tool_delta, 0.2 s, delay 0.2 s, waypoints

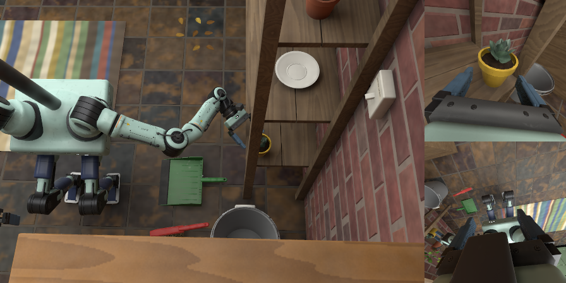R -660 1256 308, 0 99 15, -100 0 3, 94. L 115 1674 746, 63 34 -69, -74 0 -67, 94. Camera 1727, -3 92 40, 100 3 0

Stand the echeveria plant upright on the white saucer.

R500500500 L500501547500500499500
